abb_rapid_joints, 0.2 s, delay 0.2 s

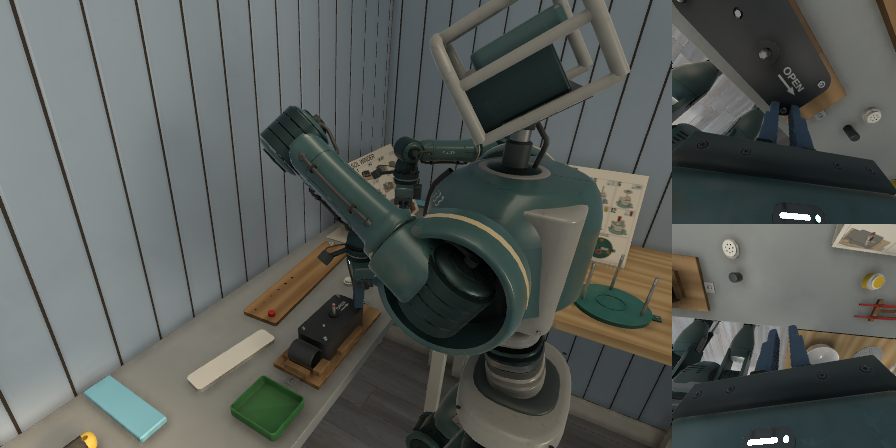R joints 78 80 -74 131 -89 94 30, 327 -315 1027, 0 0 -100, 34 -94 0, 15. L joints 118 -9 -129 108 -69 43 137, 314 -45 929, 1 0 -100, 62 -78 0, 15. Torso joints 446. Base. Camera -48 632 1494, 48 -76 -43, -84 -54 1
T_ROB_R: MoveAbsJ [78.4,80.4,-74.4,130.5,-88.5,94.5,30.2], vmax, fine, tool0;
T_ROB_R: g_MoveTo 14.8;
T_ROB_L: MoveAbsJ [118.0,-9.1,-129.4,108.5,-69.4,42.9,136.9], vmax, fine, tool0;
T_ROB_L: g_MoveTo 14.9;
Set_torso [445.9];
Set_base [0.0,0.0,0.0];

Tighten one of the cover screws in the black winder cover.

T_ROB_L: MoveAbsJ [120.6,-11.2,-131.3,108.3,-65.2,40.2,157.9], vmax, fine, tool0;
T_ROB_L: g_MoveTo 0.0;
